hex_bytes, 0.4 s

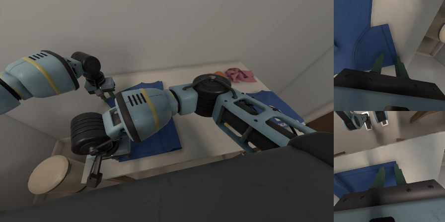R -165 436 105, 1 100 1, -98 1 -20, 27. L -303 441 394, -1 100 4, -98 -1 -21, 31. Base. Head -11 54. Camera 1281, 0 81 58, 100 0 0

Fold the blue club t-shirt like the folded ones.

7F87FB80B800800800C217FC805810800800800BF4800800800800800
